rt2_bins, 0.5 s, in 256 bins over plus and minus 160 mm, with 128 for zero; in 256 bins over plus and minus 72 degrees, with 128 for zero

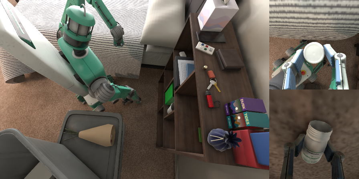R 366 -284 16, 25 -2 -97, 51 85 12, 37. L 356 49 788, 19 32 -93, 87 -50 0, 43. Base. Camera -15 -619 1582, 26 30 -92, 79 -61 3

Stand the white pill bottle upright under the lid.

0 124 129 153 128 128 128 196 128 128 128 128 128 128 182 128 128 128
